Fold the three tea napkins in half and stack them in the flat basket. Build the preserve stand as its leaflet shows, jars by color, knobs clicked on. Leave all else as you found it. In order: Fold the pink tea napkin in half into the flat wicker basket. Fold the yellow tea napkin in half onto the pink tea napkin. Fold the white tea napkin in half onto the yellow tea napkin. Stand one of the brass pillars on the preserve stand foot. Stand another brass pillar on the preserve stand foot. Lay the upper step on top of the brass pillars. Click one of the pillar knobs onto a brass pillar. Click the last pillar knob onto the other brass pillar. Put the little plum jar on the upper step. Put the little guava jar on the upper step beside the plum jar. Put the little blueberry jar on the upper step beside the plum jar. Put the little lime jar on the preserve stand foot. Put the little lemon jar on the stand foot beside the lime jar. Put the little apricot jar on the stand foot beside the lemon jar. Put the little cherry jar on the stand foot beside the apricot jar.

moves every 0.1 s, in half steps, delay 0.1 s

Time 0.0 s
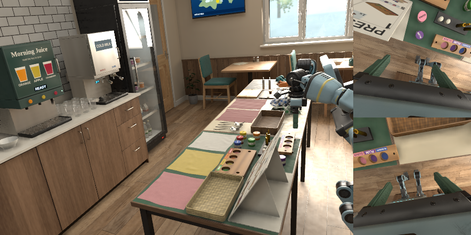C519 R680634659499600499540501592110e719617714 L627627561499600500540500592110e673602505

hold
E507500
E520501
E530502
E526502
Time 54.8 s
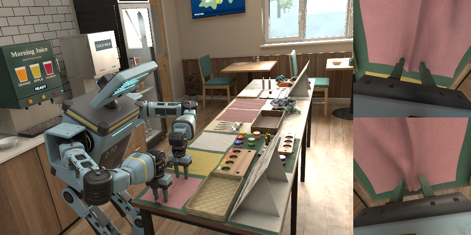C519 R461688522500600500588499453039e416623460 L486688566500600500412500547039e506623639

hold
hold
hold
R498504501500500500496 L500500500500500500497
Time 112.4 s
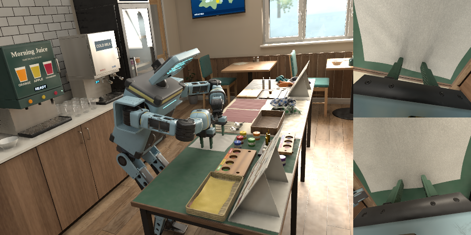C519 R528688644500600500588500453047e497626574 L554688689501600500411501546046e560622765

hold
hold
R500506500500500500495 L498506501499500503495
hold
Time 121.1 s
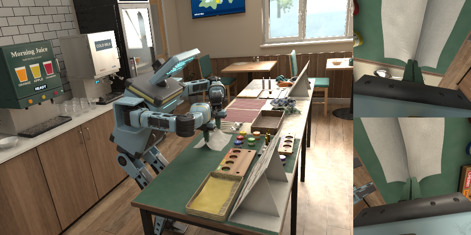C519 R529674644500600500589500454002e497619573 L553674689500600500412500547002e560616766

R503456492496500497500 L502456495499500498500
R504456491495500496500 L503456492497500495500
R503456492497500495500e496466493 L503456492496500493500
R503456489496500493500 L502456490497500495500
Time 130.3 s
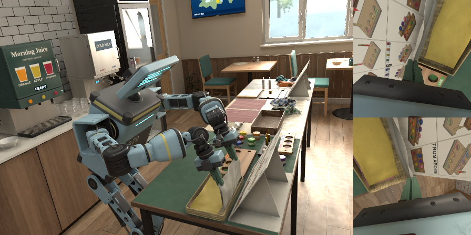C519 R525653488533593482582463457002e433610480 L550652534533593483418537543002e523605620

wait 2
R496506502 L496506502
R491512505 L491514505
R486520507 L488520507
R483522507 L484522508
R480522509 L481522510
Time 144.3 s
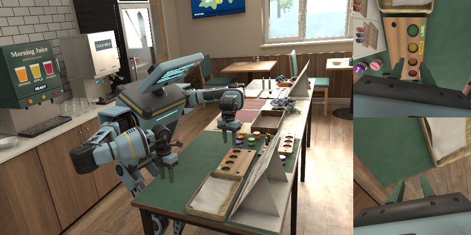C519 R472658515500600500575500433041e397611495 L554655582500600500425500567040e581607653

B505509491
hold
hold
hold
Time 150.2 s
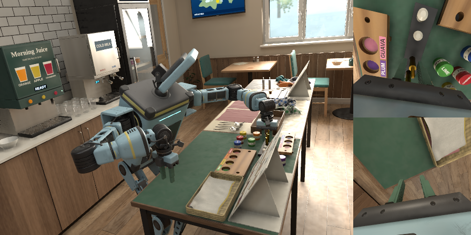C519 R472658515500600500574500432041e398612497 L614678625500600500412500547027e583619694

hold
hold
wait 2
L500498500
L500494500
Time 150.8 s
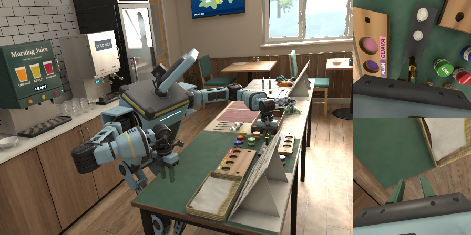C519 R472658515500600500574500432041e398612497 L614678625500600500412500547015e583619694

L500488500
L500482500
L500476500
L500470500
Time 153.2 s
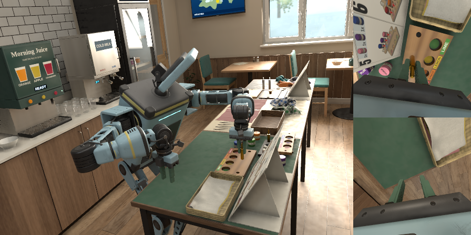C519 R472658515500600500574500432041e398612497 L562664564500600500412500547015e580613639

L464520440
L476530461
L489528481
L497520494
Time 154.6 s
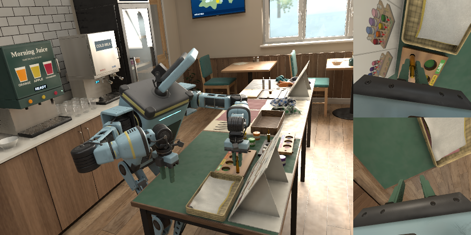C519 R472658515500600500574500432041e398612497 L556672555500600500412500547015e576618629

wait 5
L498498500
hold
hold
hold
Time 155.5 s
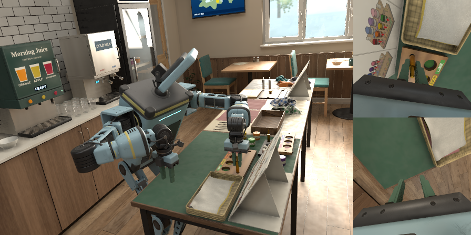C519 R472658515500600500574500432041e398612497 L556672555500600500412500547015e576618629

L498502500
L498504500
L500504500
L500504500
L500506500
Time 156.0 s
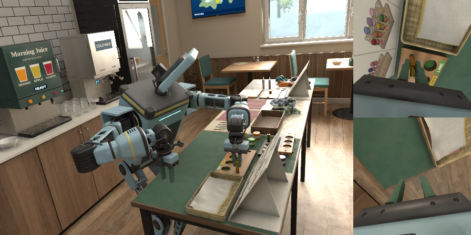C519 R472658515500600500574500432041e398612497 L556673555500600500412500547015e575619629

L500506500
L500506500
L500506500
hold
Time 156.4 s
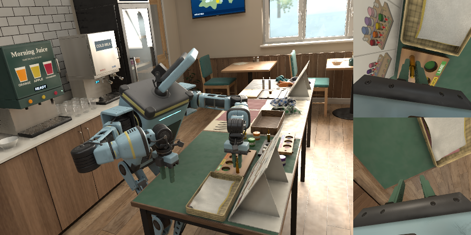C519 R472658515500600500574500432041e398612497 L556675555500600500412500547015e575619629

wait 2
L500502500
L500506500
L500506500
L500506500
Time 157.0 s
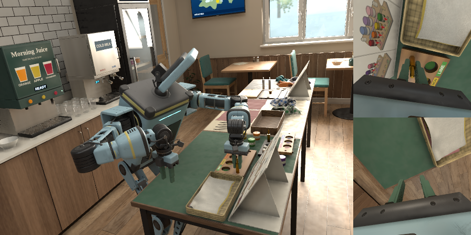C519 R472658515500600500574500432041e398612497 L556676555500600500412500547015e575620629

L500506500e502494502
L500506500e502494502
L500504500
L500506500
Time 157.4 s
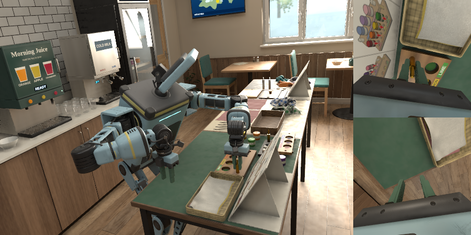C519 R472658515500600500574500432041e398612497 L556677555500600500412500547015e576619629

hold
hold
L500508500
L500512500
L500514500
L500516500
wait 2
L500520500
L500522500
L500524500
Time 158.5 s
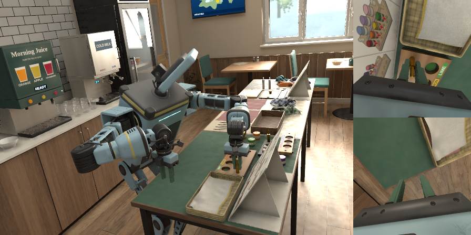C519 R472658515500600500574500432041e398612497 L556677555500600500412500547015e575620629

L500528500
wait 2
L500520500
L500512500
L500506500
L500500500
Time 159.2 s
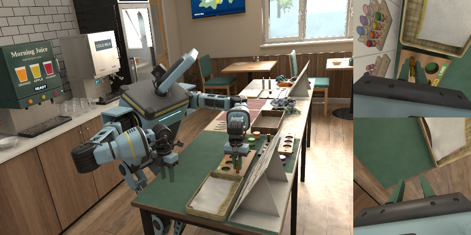C519 R472658515500600500574500432041e398612497 L556677555500600500412500547015e575620629

L500498500
hold
L500498500
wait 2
L500502500
hold
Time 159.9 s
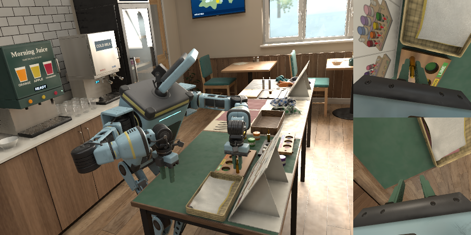C519 R472658515500600500574500432041e398612497 L556677555500600500412500547015e576620629

L498504500
hold
hold
L500502500500500500517
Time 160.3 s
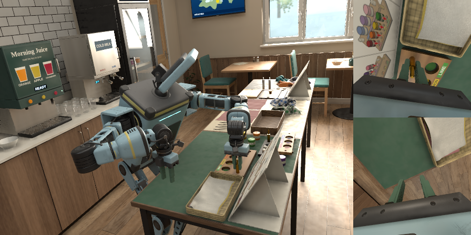C519 R472658515500600500574500432041e398612497 L556677555500600500412500547015e575620629

hold
hold
L500496500
L500478500
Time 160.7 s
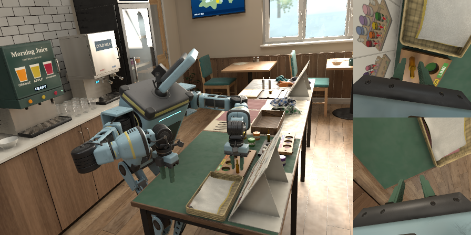C519 R472658515500600500574500432041e398612497 L556677555500600500412500547032e575620629

L500454500
L500430500
L505418503500500500503
L519434524e511462523
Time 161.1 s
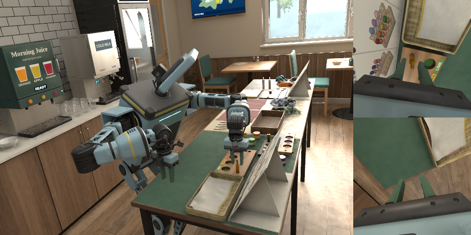C519 R472658515500600500574500432041e398612497 L556665555500600500412500547032e576613629

L537462547e522472545
L551484564
L556496573
L559498575
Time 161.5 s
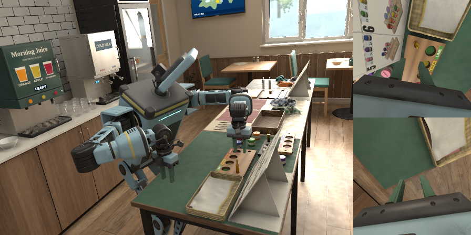C519 R472658515500600500574500432041e398612497 L564658566500600500412500547035e582610643

L559500575
L559500575
L559498575e513496581
L559498575
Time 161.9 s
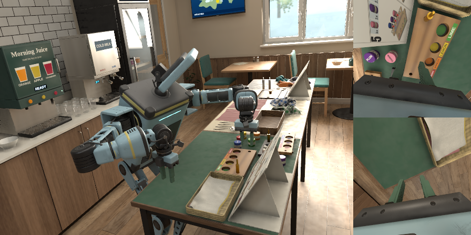C519 R472658515500600500574500432041e398612497 L577657583500600500412500547035e586611661

L559498575
L561498574
L561500574
L559500575
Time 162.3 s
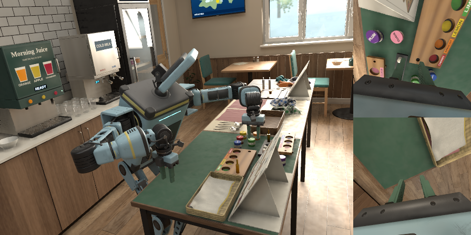C519 R472658515500600500574500432041e398612497 L591657599500600500412500547035e586612678

L559500575e491496566
L559498575
L559498575
L558504573
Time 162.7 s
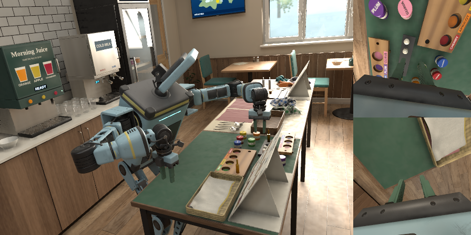C519 R472658515500600500574500432041e398612497 L604657616500600500412500547035e584612691

L558512571
L555518561
L547522550500500500500
L535520538
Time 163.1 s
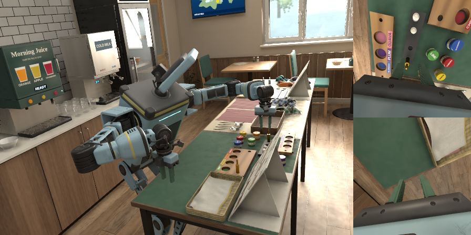C519 R472658515500600500574500432041e398612497 L616660631500600500412500547035e581614700

L524514527
L512506514
hold
hold
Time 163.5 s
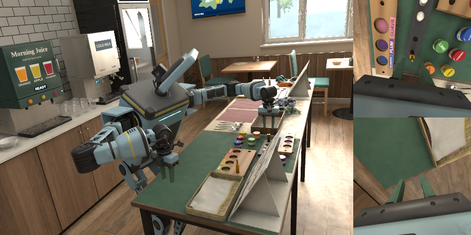C519 R472658515500600500574500432041e398612497 L620662636500600500412500547035e581614701

hold
L500510498
L500520498
L500530500e500502500
L500536500500500500495e500504500
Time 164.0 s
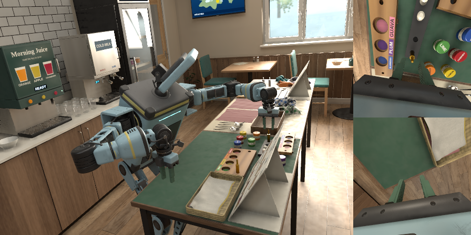C519 R472658515500600500574500432041e398612497 L620665635500600500412500547035e581615701

L498540500e500508500
L498542500500500500497e500510500
L500536500
L500530500
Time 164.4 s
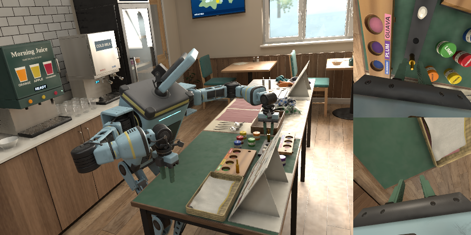C519 R472658515500600500574500432041e398612497 L620674635500600500412500547027e581617701

L500522500
L500516500
L500508500
hold
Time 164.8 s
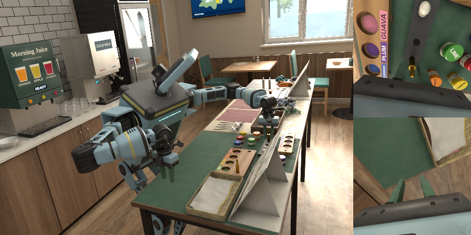C519 R472658515500600500574500432041e398612497 L620678635500600500412500547027e581618701

hold
L500500502500500500473
hold
L500500500
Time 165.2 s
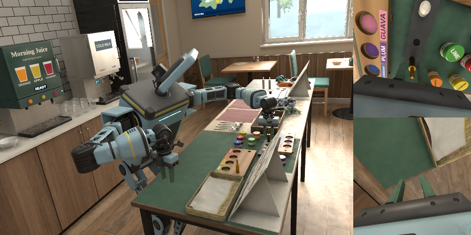C519 R472658515500600500574500432041e398612497 L620678636500600500412500547015e580618701

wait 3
L500498500
L500494500
L500488500
L500482500
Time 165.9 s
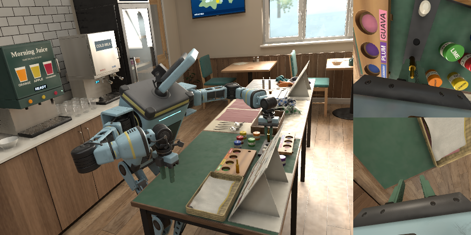C519 R472658515500600500574500432041e398612497 L620678636500600500412500547015e581617701

L500476500
L500470500
L500462498
L497456496
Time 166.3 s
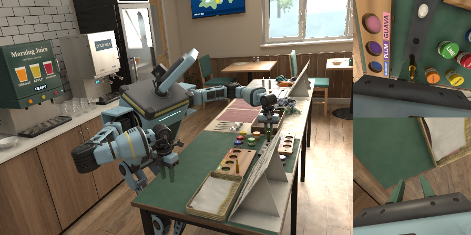C519 R472658515500600500574500432041e398612497 L620672636500600500412500547015e580616701

L486454488
L471456478
L453474464
L437492452e507492481
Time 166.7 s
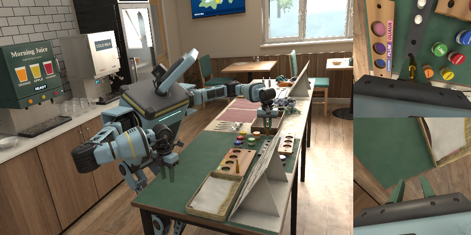C519 R472658515500600500574500432041e398612497 L616663632500600500412500547015e581614700

L432502447e509492477
L432502447
L430502447
L430502447
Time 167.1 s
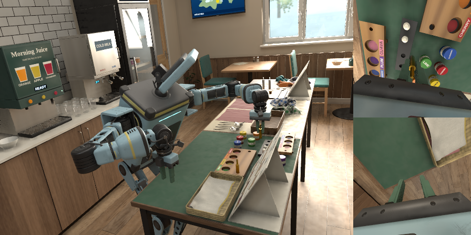C519 R472658515500600500574500432041e398612497 L601663620500600500412500547015e583613694

L432504447
L437510450
L452526462
L470538474
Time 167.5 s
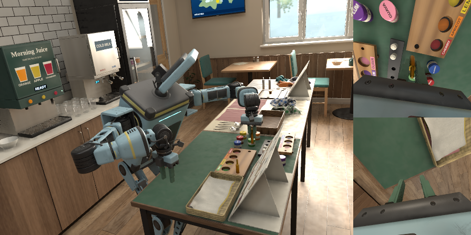C519 R472658515500600500574500432041e398612497 L586665609500600500412500547015e585615685

L486534488
L495522497
L500510500
hold
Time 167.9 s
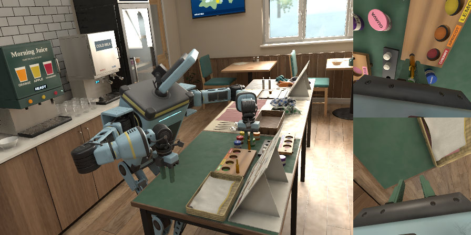C519 R472658515500600500574500432041e398612497 L584671607500600500412500547015e585618683

hold
hold
L500502502
L500504502
L500506502e500492498
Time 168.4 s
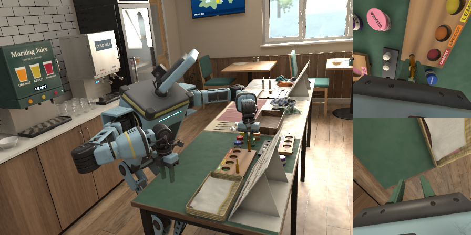C519 R472658515500600500574500432041e398612497 L584672607500600500412500547015e585618684

L500506500e500494498
L500506500
L500508500
L500506500
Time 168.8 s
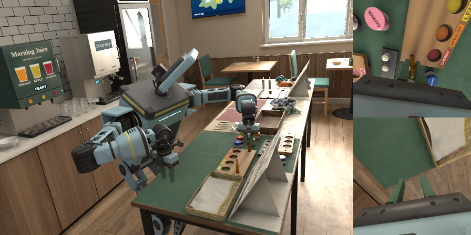C519 R472658515500600500574500432041e398612497 L584674607500600500412500547015e585617684

L500506500
L500506500
L500506500
hold
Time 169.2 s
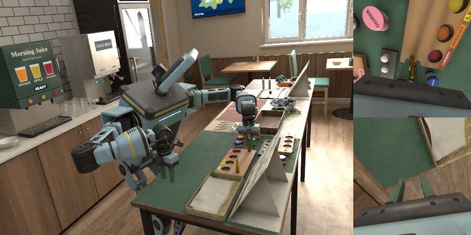C519 R472658515500600500574500432041e398612497 L584675607500600500412500547015e585618684

hold
L500500502
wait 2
L500502500
L500506500
L500506500
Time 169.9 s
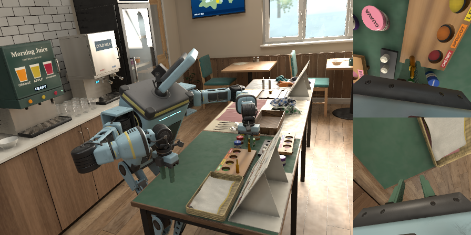C519 R472658515500600500574500432041e398612497 L584676607500600500412500547015e585618684

L500506502
L500506502
L500506502
L500506500
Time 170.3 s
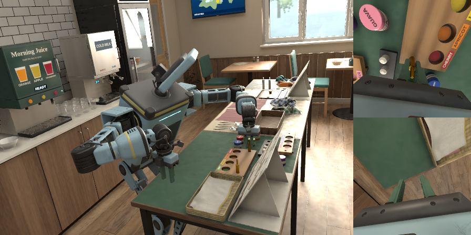C519 R472658515500600500574500432041e398612497 L584677607500600499412500547015e585619684

L500506500
L500510502
L500512502
hold
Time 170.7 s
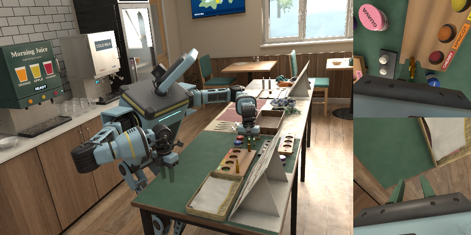C519 R472658515500600500574500432041e398612497 L584677607500600499412501547015e585619684

hold
L500508502
L500504502500500502519
hold
L500502500502500500500
hold
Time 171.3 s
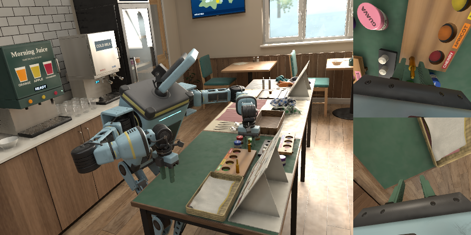C519 R472658515500600500574500432041e398612497 L584677607500600500412500547034e585619684

hold
hold
L500496500500500500504
L500474500
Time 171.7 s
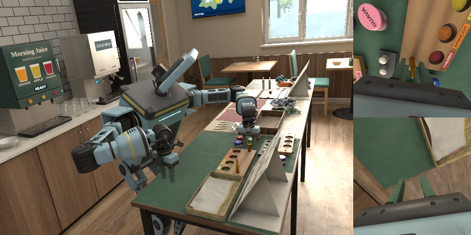C519 R472658515500600500574500432041e398612497 L584677607500600500412500547038e585619683

L500448500500500500505
L502436500
L502440500
L500450500
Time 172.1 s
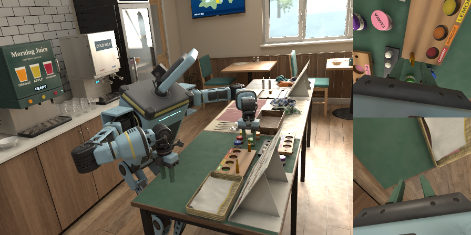C519 R472658515500600500574500432041e398612497 L584664607500600500412500547043e586615683

L500460500
L500478500
L500494500500500500503e500492500
Le500494500
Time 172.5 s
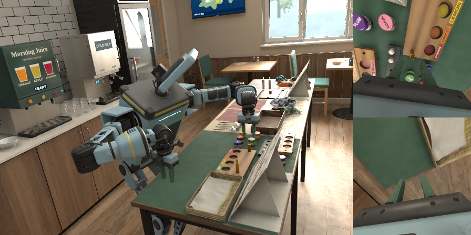C519 R472658515500600500574500432041e398612497 L584659607500600500412500547043e586612683

hold
hold
hold
hold
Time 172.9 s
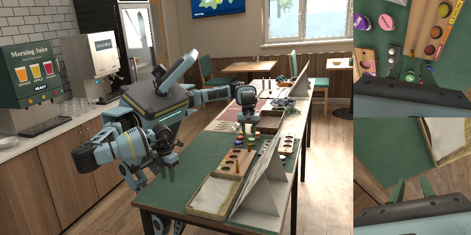C519 R472658515500600500574500432041e398612497 L584659607500600500412500547046e586612683

hold
hold
L519498505500500500505
L542496512500500500515
L561494520
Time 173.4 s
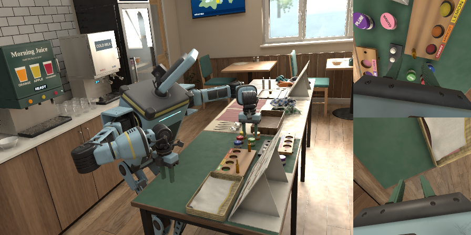C519 R472658515500600500574500432041e398612497 L588658608500600500412500547061e585612684

L576492526500498500511
L582490527
L582492525500498500509e497494510
L582496523e499492504
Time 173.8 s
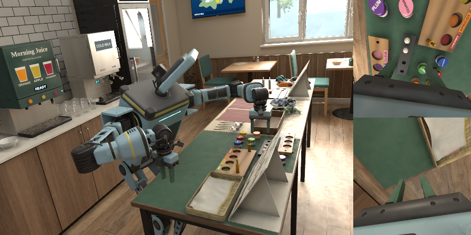C519 R472658515500600500574500432041e398612497 L606657614499600500411500546081e585612687

L582504523500500498503
L579514519500498498500
L579524515500498500504
L579530515
